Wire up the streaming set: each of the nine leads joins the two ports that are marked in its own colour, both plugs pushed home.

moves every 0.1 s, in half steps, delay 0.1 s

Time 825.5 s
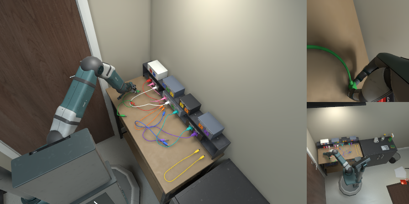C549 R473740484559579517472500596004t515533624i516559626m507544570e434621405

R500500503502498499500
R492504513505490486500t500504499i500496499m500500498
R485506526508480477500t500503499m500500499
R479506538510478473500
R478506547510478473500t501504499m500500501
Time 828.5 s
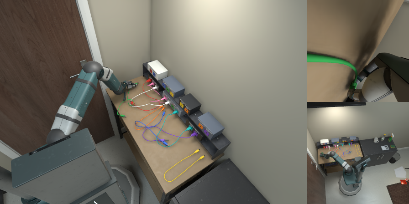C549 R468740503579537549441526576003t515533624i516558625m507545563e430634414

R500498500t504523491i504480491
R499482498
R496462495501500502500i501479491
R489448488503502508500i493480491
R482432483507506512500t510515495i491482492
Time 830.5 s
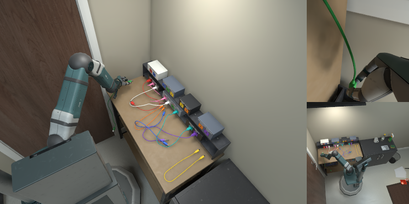C549 R460721487573551547445502584004t518534624i516559626m507545563e428614397

B457500501
Rt499510497 B451500501
B445500501
B439500501
B435500501
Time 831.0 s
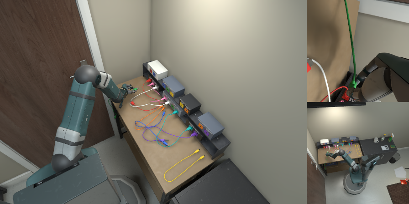C549 R474721464572551547445502583003t517534624i516559626m507545563e442614373

B432500501
B431500501
B431500501
B432500501
B434500500
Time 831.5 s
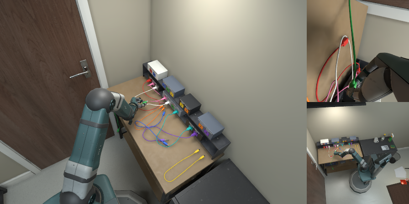C549 R493721432572551547445502583003t517534624i516559626m507545563e461614342

B438500500
Rt499509497i502490497 B442500501
B448500501
B455500501
B463500500
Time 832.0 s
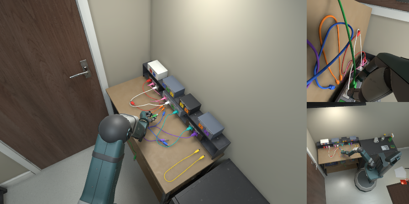C549 R509720406572550547444502583003t516534624i516559626m507545563e477614316

B471500500
B479500500
B488500500
hold
hold
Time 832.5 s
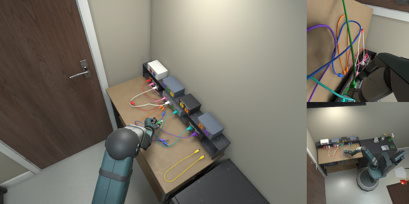C549 R514720398572551547444502583003t516534624i516559626m507545563e482614308

hold
hold
hold
hold
hold
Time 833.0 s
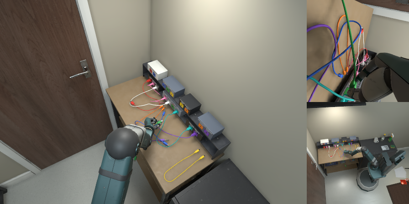C549 R514721398572551547444502583003t515534624i516559626m507545563e482614308

hold
R499502526501500502500
R498506551502498503500
R504510569502500503500
R512514576502500503500t501510497i501488496
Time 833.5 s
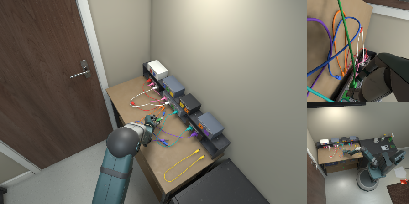C549 R515722407571551548444500583003t515534624i516559626m507545563e483619311

R520514577502502503500t501513496i502486495
R528516574502502503500t501515495i502484494
R534516562501504502500t501517494i503482493
R535514551501504502500t502519493i504480492
R534512539501504502500t502521492i504478491
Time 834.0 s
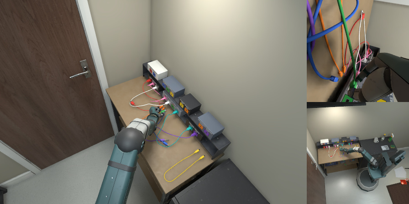C549 R524727427571552546447497585002t515534624i518558626m507545563e486632319

R531510532
R527508523502502499500t503518494i501481492
R522506516502502499500t504511496i499488495
R513502508t504508497i498490496
R504500502
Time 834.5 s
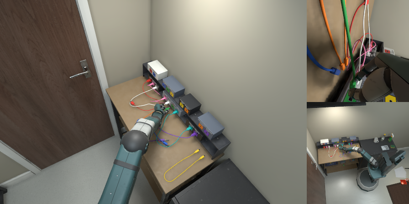C549 R529728431573552545449497586003t515534624i517558626m507545563e489639321

R500500500i500491497
hold
hold
hold
hold
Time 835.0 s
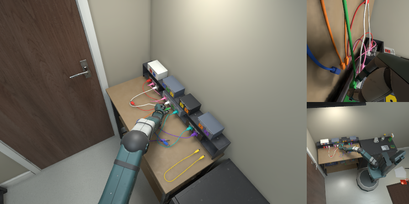C549 R529728431573552545449497586004t516533624i516558625m507545563e489640321

hold
hold
hold
hold
hold
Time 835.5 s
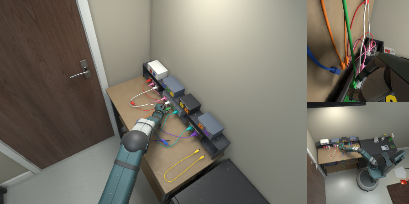C549 R529728431573552545449497586004t516533624i516558625m507545563e489640321

hold
hold
hold
hold
hold
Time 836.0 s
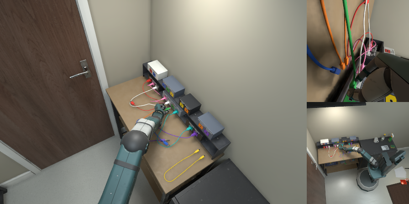C549 R529728431573552545449497586004t516533624i516558625m507545563e489640321

R501500502
R504500505
R508500507498500501500
R508498507
R506498505
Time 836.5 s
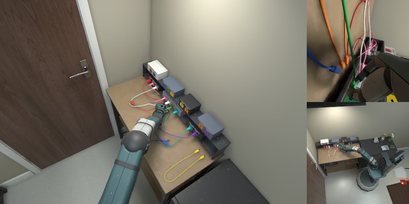C549 R530728433573552545449498586004t516533624i516558625m507545563e489641321

R506500505500500500500
R508500504
R508500504
R508500504500500500500
R508500504
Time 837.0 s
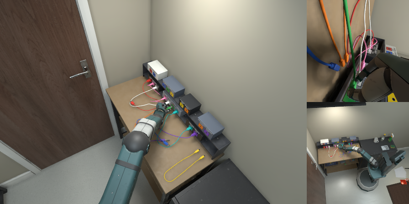C549 R532728434573552544449498586004t516533624i516558625m507545563e490642322

R508500504500500500500
R508496504
R508496507500500500500
R510498507t500511497i501489496
Rt501514496i502487495
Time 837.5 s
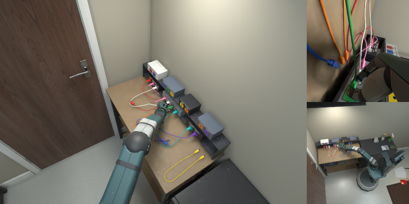C549 R534728435573552543450498587003t517533623i516558625m507545563e490644322

R505500504t501516495i503485494
Rt501518494i503483493
Rt502521493i503481492
Rt502522492i503479491
Rt501522492
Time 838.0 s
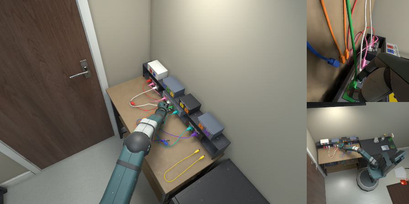C549 R534728435573552543450498587003t517534624i517558625m507545563e490644322

Rt501521492
hold
hold
hold
hold
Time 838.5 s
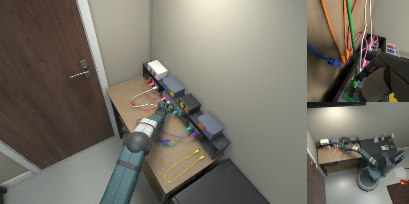C549 R534728435573552543450498587003t516534624i516558625m507545563e490644322

hold
hold
hold
hold
hold
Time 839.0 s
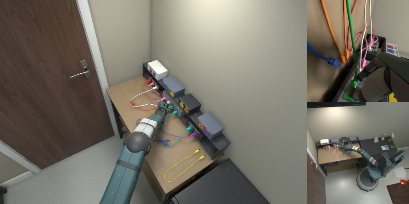C549 R534728435573552543450498587003t516534624i516558625m507545563e490644322

hold
hold
hold
hold
Rt501524491i504477490
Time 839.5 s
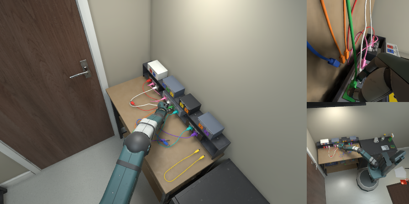C549 R534728435573552543450498587003t516534624i516558625m507545563e490644322

R505500504t502526489i505475488
R507500502502500499500i505474488
hold
R508500504
R510500503500502500500
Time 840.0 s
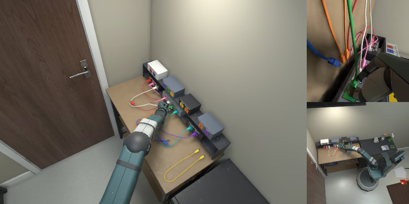C549 R535728435574552543450498587002t517535623i516558625m507545563e491644322

R510500503
R511500504
R512500503
hold
R511500504
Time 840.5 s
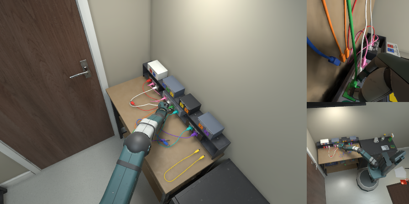C549 R535728435574552543450499587002t516535623i516558625m507545563e491644322

hold
R511500504
hold
R514500505
hold
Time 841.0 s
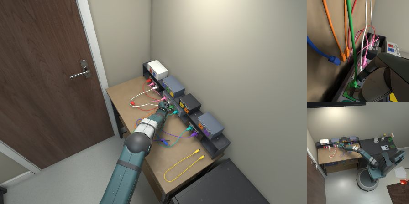C549 R536728435574552543450499587002t516535623i516558625m507545563e491644322

hold
R511500504
hold
hold
hold
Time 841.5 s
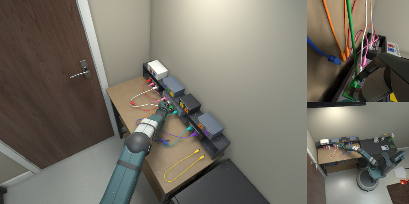C549 R536728435574552543450499587002t516535623i516558625m507545563e491644322

hold
hold
hold
hold
hold
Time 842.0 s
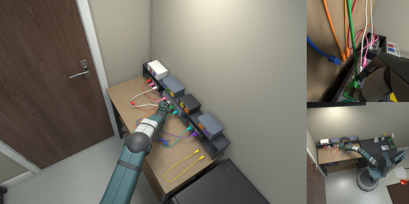C549 R536728435574552543451499587002t516535623i516558625m507545563e491644322

Rt501526489i505473487
hold
hold
hold
hold
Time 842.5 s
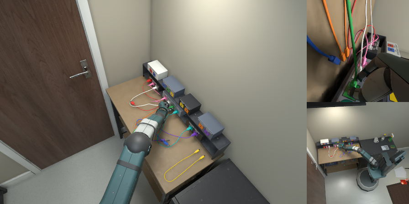C549 R536728435574552543451499587002t516535623i517558625m507545563e491644322

hold
hold
hold
hold
hold
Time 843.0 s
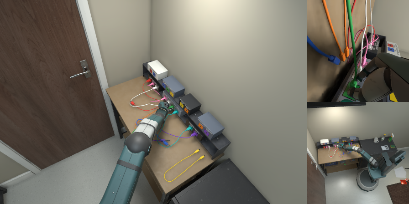C549 R536728435574552543451498587002t516535623i517558625m507545563e491644322

hold
hold
hold
hold
hold
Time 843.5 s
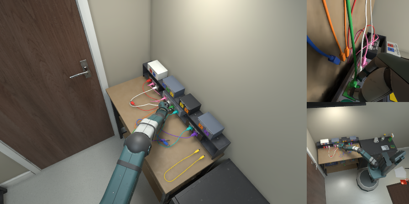C549 R536728435574552543451498587002t516535623i517558625m507545563e491644322

hold
hold
hold
hold
hold
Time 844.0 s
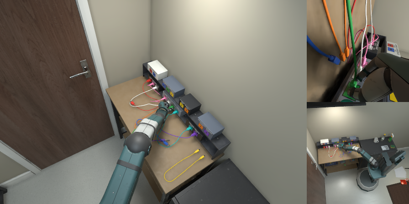C549 R536728435574552543451498587002t516535623i517558625m507545563e491645322

hold
hold
hold
hold
hold
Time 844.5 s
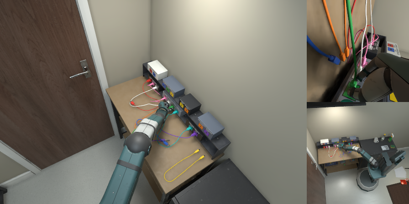C549 R536728435574552543451498587002t516535623i517558625m507545563e491645322

hold
hold
hold
hold
hold
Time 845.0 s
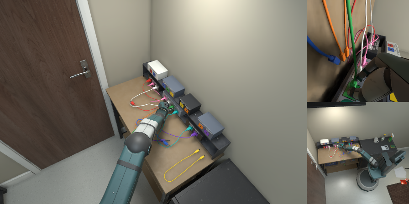C549 R536728435574552543451498587002t516535623i517558625m507545563e491645322

hold
hold
hold
hold
hold
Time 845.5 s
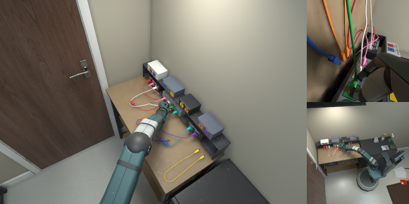C549 R536728435574552543451498587002t516535623i517558625m507545563e491645322

hold
hold
R506500501
R500500497t501520493i503479491
Rt501507498i501493498
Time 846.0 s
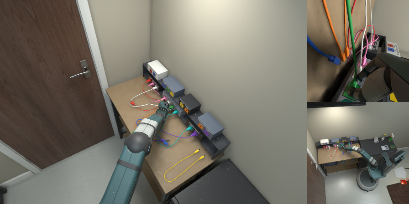C549 R536728435574552543451498587002t516534624i516558625m507545563e491644322

R502498499t500499500i500501500
Rt501497500i501503500
R500498497t500495500i500504500
R492492496500500500500t500492500i499508499m500498503
R484486492t499495500i498508499m500499506
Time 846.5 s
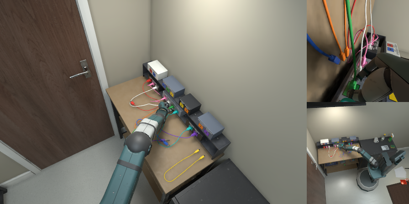C549 R535727434574552543450498587010t516529624i516563625m507545563e491643322

R475476486500498500500i499505500
R467466479500496500500t500499500m499500506
R457462472500496503500m500500503
R451464467498498507500m500500502
R440468460495498514500m500500502
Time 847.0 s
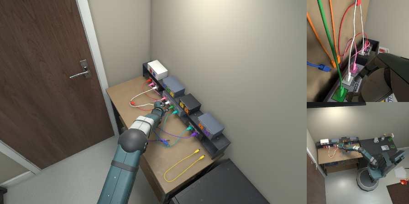C549 R525719428571554545448497585016t515526624i515569625m507544571e486630317

R430470452493500520500
R421476447489502526500m500500502
R414482442488506531500m500500502
R413490440485508536500
R413498440482510536500
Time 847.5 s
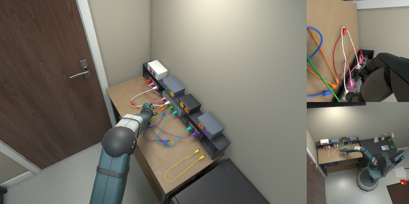C549 R503713413557574537452493588015t516526624i516569625m506544573e478613308

R417506445481512534500
R423510450481514534500m500500501
R431516454483514530500
R440520460483512525500
R452522469485512521500
